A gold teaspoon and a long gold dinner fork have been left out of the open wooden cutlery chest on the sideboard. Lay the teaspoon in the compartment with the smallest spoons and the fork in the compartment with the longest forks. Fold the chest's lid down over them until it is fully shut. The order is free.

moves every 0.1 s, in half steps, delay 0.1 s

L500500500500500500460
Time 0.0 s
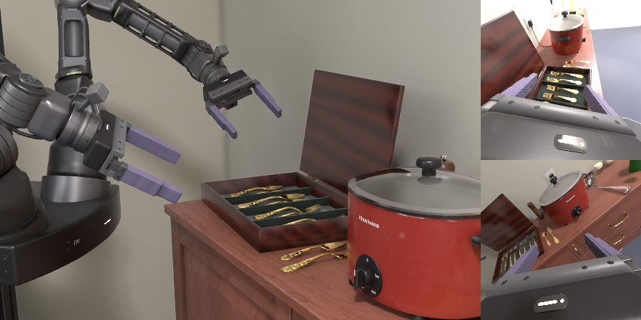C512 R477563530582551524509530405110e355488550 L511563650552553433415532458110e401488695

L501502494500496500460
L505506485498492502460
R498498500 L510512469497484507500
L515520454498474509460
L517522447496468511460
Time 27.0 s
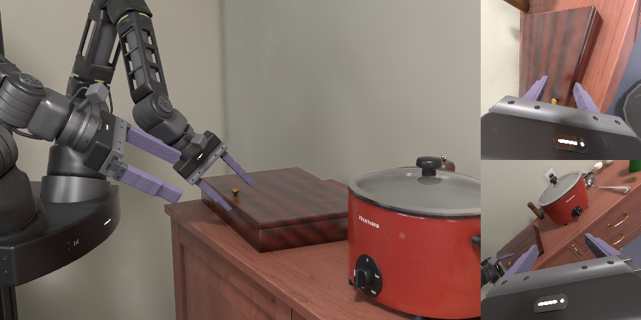C512 R477563530582551524509530405110e355489550 L500599625563574523430567475062e434486662

hold
hold
L489494498500500500540
L478484494500500500540
L465466491500500500540
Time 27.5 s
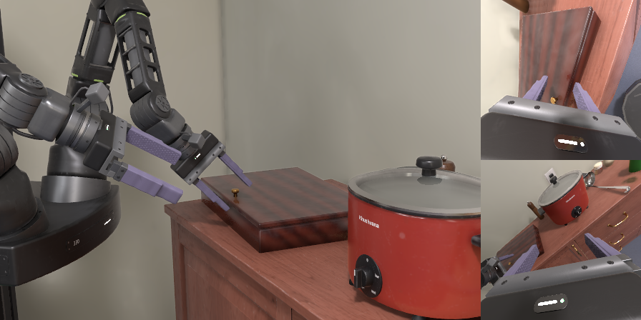C512 R477563530582552524509530405110e355489550 L498597624563574523430567475062e432485662

L454450487500500500540
L452440486500500500540
L456438487500500500540
L469452490500500502532
L483472496
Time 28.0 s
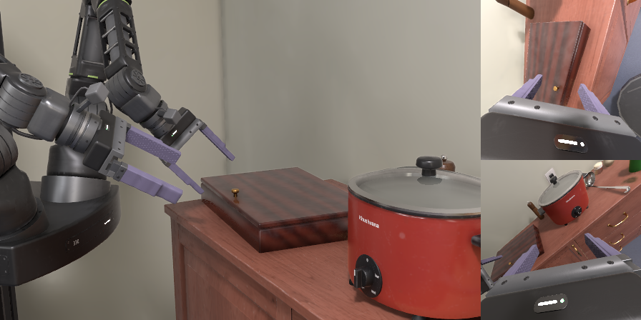C512 R476563530582551524509530405110e355489550 L487583621563574522430567475096e424483672

L491486498
hold
hold
hold
L500500502
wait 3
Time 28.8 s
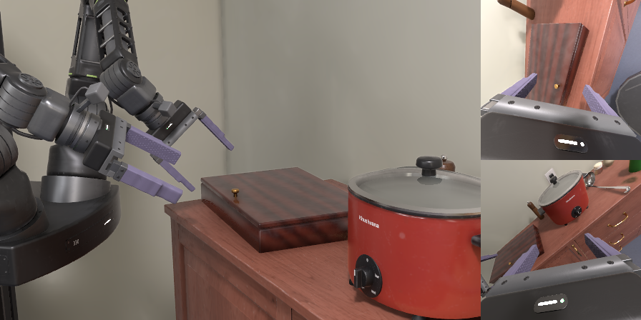C512 R477563530582551524509530405110e355489550 L486581620563575522430567475110e423483672

hold
L500500500
L502500500
hold
hold
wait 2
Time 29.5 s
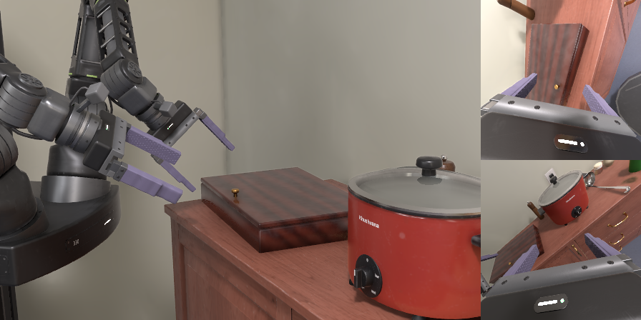C512 R477563530582551524509530405110e355489550 L486581620563575522430567475110e424483672

hold
hold
hold
hold
hold
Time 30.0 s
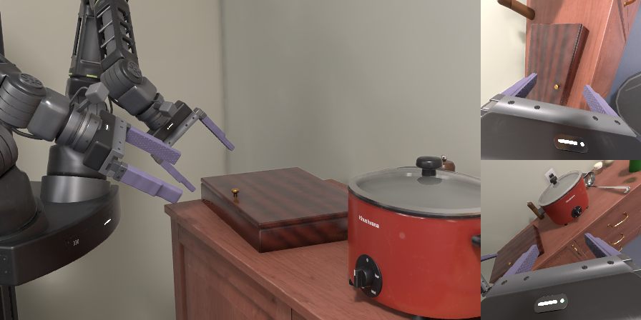C512 R477563530582551524509530405110e355489550 L486581620563575522430567475110e424483672

done
